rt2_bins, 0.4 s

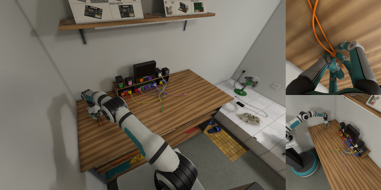R 722 281 28, -3 -1 -100, -98 -19 3, 23, tips 0 27 99, 29 -10 146, 11 10 146, -11 12 147, -18 -6 147. Base. Camera 20 155 835, 67 -30 -68, -41 -91 0

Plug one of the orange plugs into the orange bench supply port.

0 128 128 126 128 128 122 243 128 128 128 128 128 128 128 128 128 128 128 128 128 128 128 128 128 128
